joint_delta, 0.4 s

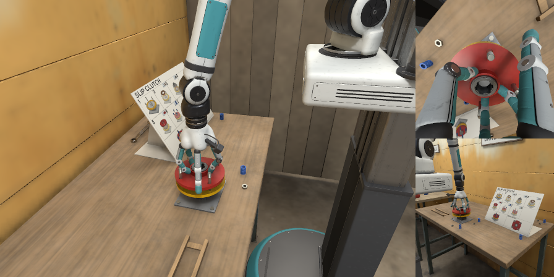R joints -32 45 118 -1 17 33, 432 231 104, 1 0 -100, 100 0 1, 52, tips 0 -34 146, 100 -33 140, 19 28 146, -20 28 147, -90 -29 145. Torso joints 893. Base. Camera 191 834 591, 28 -81 -51, -95 -30 -4

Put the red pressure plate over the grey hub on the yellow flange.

R501510492509502490502t500499500i500500500m501502500r499502500l500500500
